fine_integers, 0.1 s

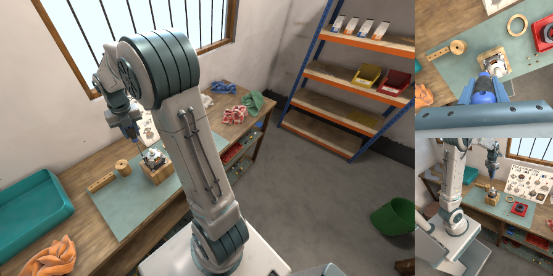R 543 31 297, 1 0 -100, -19 -98 -1, 31. Base. Camera -14 100 781, 53 -43 -73, -63 -77 0
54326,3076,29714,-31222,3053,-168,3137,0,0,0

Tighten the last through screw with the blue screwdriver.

54270,3032,29410,-30456,7568,-186,2135,8,-2,1
